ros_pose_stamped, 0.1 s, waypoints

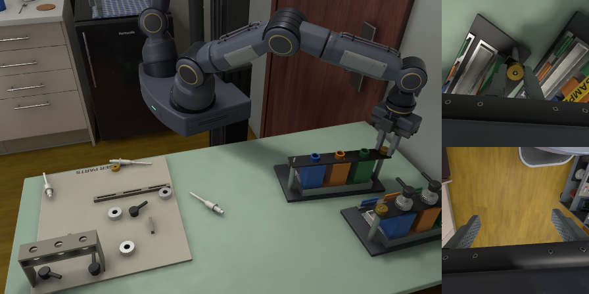R 250 -279 305, 0 0 -100, 0 100 0, 110. L -271 692 133, -1 0 -100, -21 98 1, 25. Base. Camera 510 1196 775, -37 -69 -62, -88 47 1
right_pose: {position: {x: 0.2498, y: -0.2786, z: 0.3053}, orientation: {x: 0.000, y: -1.000, z: 0.000, w: 0.000}}
right_gripper: {position: 0.1100}
left_pose: {position: {x: -0.2707, y: 0.6918, z: 0.1331}, orientation: {x: 0.103, y: -0.995, z: -0.003, w: 0.002}}
left_gripper: {position: 0.0247}
base: {forward: 0.0000, left: 0.0000, turn_left: 0.000}

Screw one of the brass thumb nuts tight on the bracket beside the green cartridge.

right_pose: {position: {x: 0.2501, y: -0.2786, z: 0.3053}, orientation: {x: 0.000, y: -1.000, z: 0.000, w: 0.000}}
left_pose: {position: {x: -0.2710, y: 0.6916, z: 0.1332}, orientation: {x: -0.132, y: -0.991, z: -0.003, w: 0.001}}
left_gripper: {position: 0.0200}
base: {forward: 0.0001, left: -0.0002, turn_left: -0.001}
